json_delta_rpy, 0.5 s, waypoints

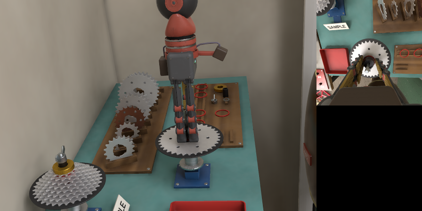R 470 39 120, 1 10 -100, -9 -99 -10, 40. Base. Camera 445 867 577, 9 -90 -43, -99 -4 -12

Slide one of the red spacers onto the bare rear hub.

{"arm": {"position": {"x": 0.4, "y": 0.1, "z": 0.5}, "grip": 0.38}}
